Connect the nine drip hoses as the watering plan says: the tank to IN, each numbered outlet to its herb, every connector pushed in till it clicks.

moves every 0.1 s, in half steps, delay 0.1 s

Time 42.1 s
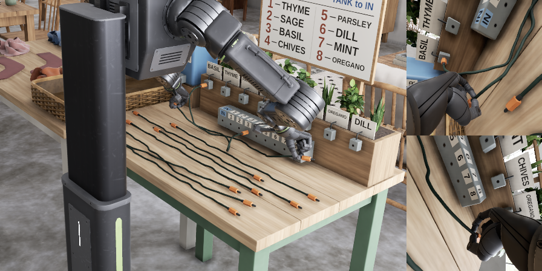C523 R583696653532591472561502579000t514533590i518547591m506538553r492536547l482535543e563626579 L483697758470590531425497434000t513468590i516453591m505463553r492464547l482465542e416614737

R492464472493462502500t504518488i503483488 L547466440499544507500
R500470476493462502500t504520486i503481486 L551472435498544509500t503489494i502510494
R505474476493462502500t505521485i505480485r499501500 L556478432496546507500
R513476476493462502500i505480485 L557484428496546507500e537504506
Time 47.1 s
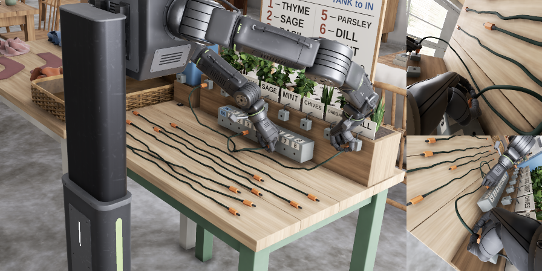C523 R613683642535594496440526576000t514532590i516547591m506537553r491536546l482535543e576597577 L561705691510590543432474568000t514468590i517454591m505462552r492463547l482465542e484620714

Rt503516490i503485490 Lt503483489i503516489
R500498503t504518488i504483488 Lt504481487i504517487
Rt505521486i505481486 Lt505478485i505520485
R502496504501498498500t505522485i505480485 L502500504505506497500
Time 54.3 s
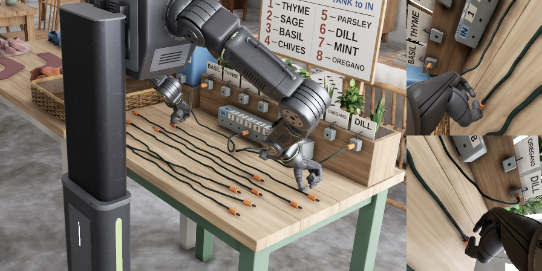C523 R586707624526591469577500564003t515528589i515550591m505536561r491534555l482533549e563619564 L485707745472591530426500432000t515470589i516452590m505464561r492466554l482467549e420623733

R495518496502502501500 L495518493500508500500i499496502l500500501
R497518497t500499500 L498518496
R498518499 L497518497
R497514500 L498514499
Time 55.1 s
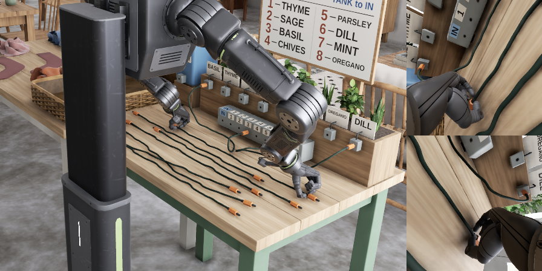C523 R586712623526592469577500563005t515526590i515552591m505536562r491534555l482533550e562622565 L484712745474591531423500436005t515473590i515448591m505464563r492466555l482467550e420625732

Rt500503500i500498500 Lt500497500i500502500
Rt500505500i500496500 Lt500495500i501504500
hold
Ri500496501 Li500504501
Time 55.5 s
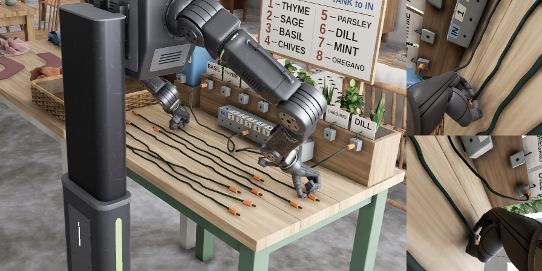C523 R586712624525592469577500563001t514530590i515550591m505536562r491534555l482533550e562622565 L484712745474591531423500436001t514470590i515450591m505464563r492466555l482467550e420625732

Rt500502500i500496501 Lt500498500i500504501
Rt500498500i500500501 Lt500498499i500503499m500500499
Rt501507496i501492496m500500499r500500499l500500499 Lt502488493i503512493m500500498r500500498l500500498
Rt502516490i503485490m500500497r500500497l501500498 Lt503480487i504518487m500500497
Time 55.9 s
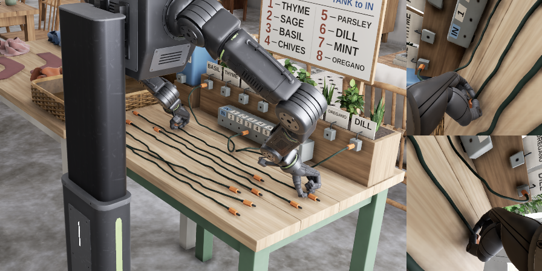C523 R586712624525592469577500563000t514530590i515549591m505536562r491534555l482533550e562622565 L484712745474591531423500436000t514469590i515452591m505464562r492466555l482467550e420625732

R497500497t504521485i505480485 Lt504479485i505519486m500500497r500500497l501500498
R497494497t503520486i504481486m500500497l501500498 L497494497t503480486m500500497l501499498
R498486499m500500497r500500498l501500498 L497486497m500500497r500500498
R496474502t502516490i503485490r500500498 L500474497t503482488i504518488r500500498l500500498
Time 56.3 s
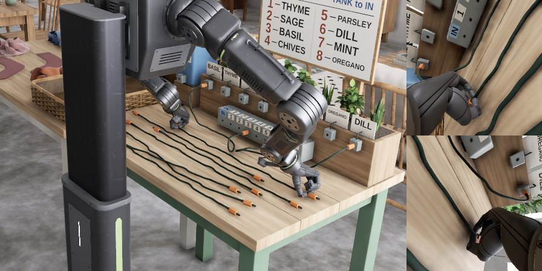C523 R586712623525592469577500563000t515533589i516547590m505536558r492534552l483533548e562622565 L484712744474591531423500436000t515467589i516453590m506464558r492466552l482466547e420625732

R493464505t502512494i502488494m500500497r500500498l500500498 L505466494t502486492i503514492m500500497r500500498l500500498
R488454511t501509496i501491496r500500498l500500498 L509454487t501490495i502510495r500500498
R485450514m500500498r500500498 L513450482m500500497r500500498l500500498
R488462511t501511494i502489494m500500498r500501498l500501498 L509462487i502511494r500499498
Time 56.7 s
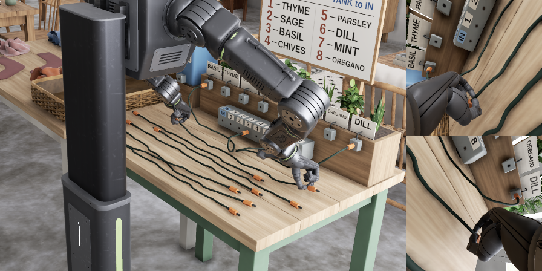C523 R585705625525592469577500563000t514532590i515547591m505536555r492534550l482533545e562619563 L485705743474591531423500436000t515468590i516453591m506464555r492466550l482466545e419622733

R493480508t502513492i503487492m500501498r500501498 Lt502487492i503513492m500499498l500499498
Rt502513493 L500494497i502512493r500499499
Rt501510495i501490495m500501499r500501499l500501499 Lt501490494i501510494m500499499r500499499
R498500499
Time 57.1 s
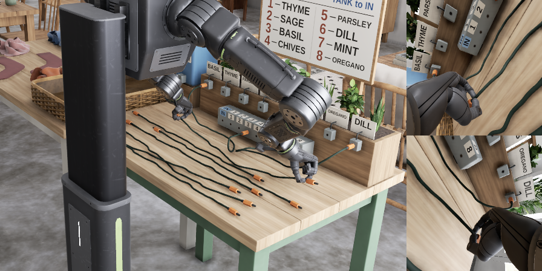C523 R584702626525592469577500563000t514532590i516547591m505537553r492535548l482534544e563618563 L486702742474591531423500436000t515468590i516453591m506463553r492465548l482465543e418621734

Ri501490494 Lr499499499
Rr500501499l500501500 Li498509495
L498500499
Lr500499500
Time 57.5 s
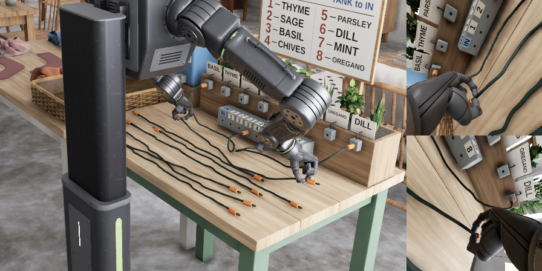C523 R584702626525592469577500563000t514532590i518546592m505538552r492536547l482535543e563618563 L486702742474591531423500436000t515468590i520454591m506462552r491464547l482465543e418621734

hold
hold
R502492504498494499500 L507492492502506501500e509496505
R506482511497484500500 L520482483500516503500e513492509
R511472520494474500500 L536470470500526506500
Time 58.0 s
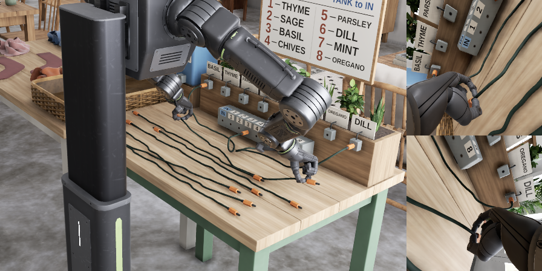C523 R584702626526592469577500564000t514532590i518546592m505538552r492536547l482535543e563618563 L487702742474591531423500436000t515468590i519454591m506462552r491464547l482465543e419621734

R516464524494466500500 L548462463500534506500
R516458530494460500500 L556458456499540507500
R516458530493458502500t502511494i500490494e518462497 L559460450499544507500
R515460529493458502500t502513492i500487492 L563464443499544507500
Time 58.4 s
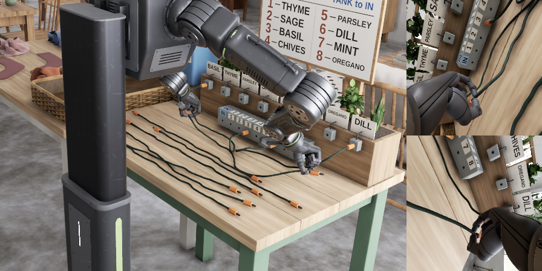C523 R587696631531591471563503578000t514532590i518546592m505538552r492536547l482535543e565613562 L495696736477590536412496452000t515468590i519454591m506462552r491464547l482465543e422620736

R510464528493458502500t503515491i502485490 L565470437499544507500
R506468527493458502500t504517489i504483488 L572478430499544507500e562506501
R503472524493458502500t504519487i504482486 L574486424499544507500e574508498
R500476524493458502500t505521485i505480484 L578494416499544507500
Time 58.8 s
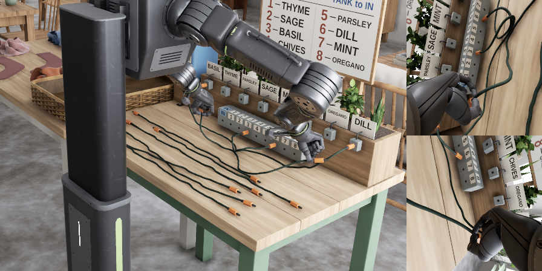C523 R589689636537590476540508591000t513532590i516546592m505538552r492536547l482535543e568607561 L507690725483589542403492479000t515468590i519454591m506462552r491464547l482465543e430620736

R497480521493458502500 L580500411499544507500
R493482520492456501500 L581504406499542507500
R491484519493456502500 L581506404499542507500t501488493i498511493e596514469
R490486521493458502500t504520487i504482486 L580508402499542507500t502486492i499513492e598508463
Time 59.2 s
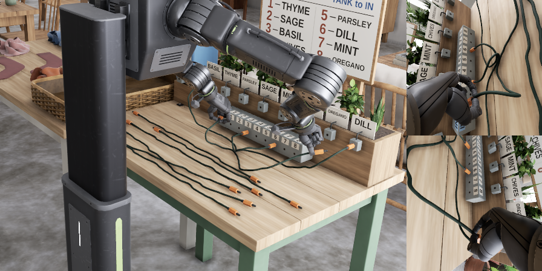C523 R589685641543589483510514599000t513533590i516546591m505538552r492536547l482535543e570603562 L524690707491589545401486509000t515468590i519454591m506462552r491464547l482465543e450624732

R491486519493458502500t505521485i505480485 L581508403499544507500t502484490i500515490e599504459
R489486519492458501500t504519487i504482487 L581508404499542507500t503482488i502517488
R489486519490458502500t503515491i503486491r499501499l500500499 L581508404499542507500t504480486i504519486
R489486519492458503500t503511494i502489494 L581508404499542507500t505479485i505520485
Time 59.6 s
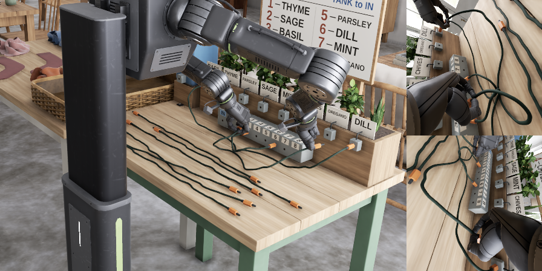C523 R588683644545589490487518598000t513533590i516546591m505538552r492536547l482535543e572600563 L538692692498588547407481532000t514467590i516454591m506462552r491464547l482465543e463624726

R490486521492458503500t503512493i503488493 L580508405498542506500
R492486522493458502500t503514492i503486491e520466535 L583510410498544506500e590484430
R495488524492456501500t503516491i503485490 L586516416498544506500e585486417
R511494533492458501500t503515492i503486491 L590528445498540506500e565504410
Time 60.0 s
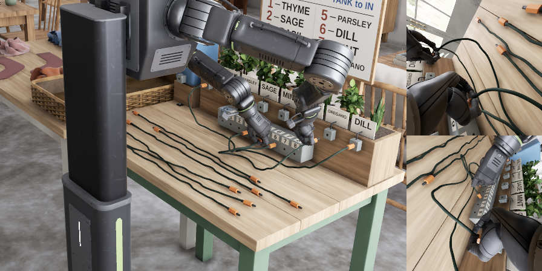C523 R587681648546589498462522590000t513532590i515546592m505538552r491537546l481535542e575595568 L553694674506589546420477555000t514467590i516454591m506462552r491464547l482465543e480624714

R530502545493462502500t504517490i504484489r500500501l500500501 L585544481498532506500e543524402
R540506548494472500500t504519488i504482487 L569548512499524502500e524528412
R540506545497480500500t505521486i505481485 L547544525500516500500e518518428
R525504529t505522484i505480483 L523530522498508499500
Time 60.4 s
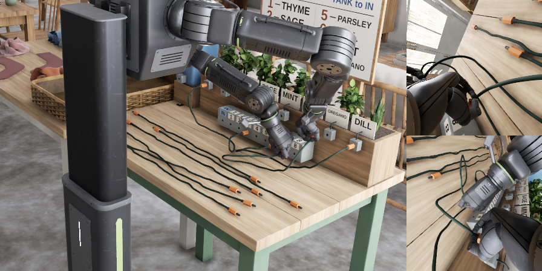C523 R591682656545589505441525577000t513533590i516546592m505538552r491537547l481535543e578590579 L570701668511589543435474572000t514467590i516454591m506462552r491464547l482465543e490626697

hold
Rt505521485i505480484
R496498499t504517489i504483488r500500499l501500499 Lt504481487i504518487
Rt503513493i503487492m500501499 Lt503485491i503514491m500499499r500500499
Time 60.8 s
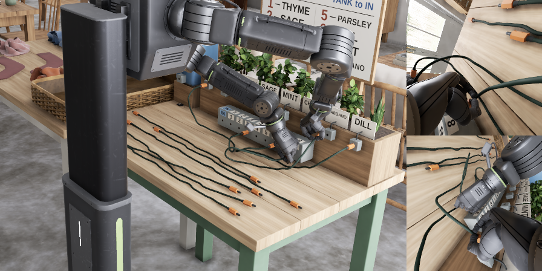C523 R595682659544589506438526574000t514533590i516546592m505538552r491537547l481535543e579591584 L573705671513590542438474574000t514467590i516454591m506462552r491464547l482465543e491627692

Rt502510494i502489494 Lt502490494i502510494
hold
Rm500499501 Lm500500501
R494498500 L494498500
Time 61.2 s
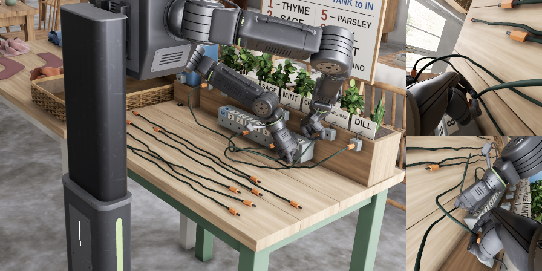C523 R595682659544589506438526574000t514532590i516546592m505539552r491537546l482535542e579591584 L573705671513590542438474574000t514468590i516454592m506461551r492464547l482465542e491627692

hold
L496498502
L496498502
hold
hold
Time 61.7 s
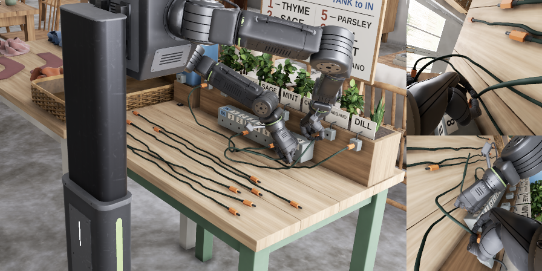C523 R595682659544589506438526574000t514532590i517546592m505538553r491537546l482535542e579591584 L573705671513590542438474574000t514468590i516454592m506462553r492464546l482465542e491627692

R501498498496508502500 L496498505500494500500
R505500497493518505500 L493498508500490500500
R505500497495520506500 L492498509500490500500
R504500498496516505500 L493498508500492500500
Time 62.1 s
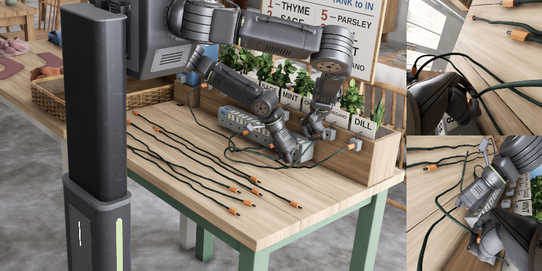C523 R596683659543590501442526577000t514532590i517546592m505538553r491537546l482535542e579591584 L573705672511590543435474572000t514468590i516454592m506462553r492464546l482465542e491627693

R503500500497508503500 L498498506
R503500503 L502498504
R503498505 L503498505
R503498508 L505498507
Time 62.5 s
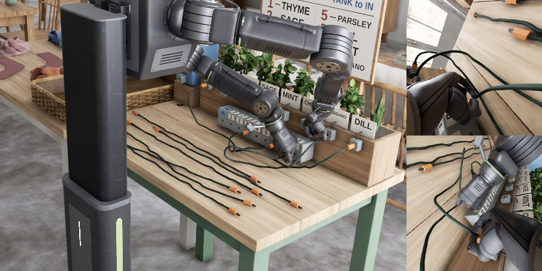C523 R597683659541591498446526580000t514532590i517546592m505538553r491537546l482535542e579591585 L573705673510590543433474570000t514468590i516454592m506462553r492464546l482465542e490627693

R504496511 L508498507
R504496511 L509496505
R501496508 L506496502
Rt502512493i501488492l500500501 Lt503487493i502512492
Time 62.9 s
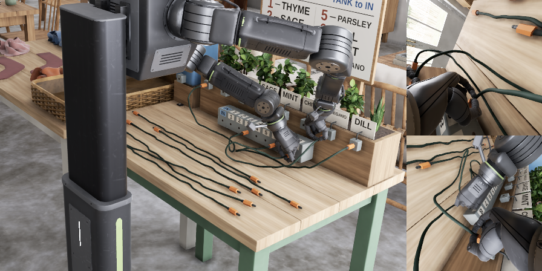C523 R598683660541591498446526580000t514532590i517546592m505538553r491537546l482535542e579592587 L574705674510590543433474570000t514468590i516454591m506462553r492464546l482465542e492626691

Rt503515492i502487491r500500501 Lt503485491i502514490
Rt503517490i502485489 Lt503483490i503516489
Rt504518488i503483487 Lt504481488i504518487
Rt504520486i504481485 Lt504479486i504519485
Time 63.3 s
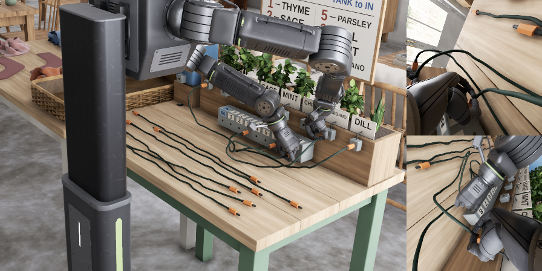C523 R598683661541591498446526580000t514532590i516546592m505538553r491536547l481535543e579592587 L575705674510590543433474570000t514468590i516454591m506462553r492464546l482465542e492626690

Rt505522484i505480483 Lt504478485i504520484
R500498506500496500500i505480484 L502498504503504497500
R502496507499490502500 L503500503507508492500
R502496510499486502500 L505500504509512489500
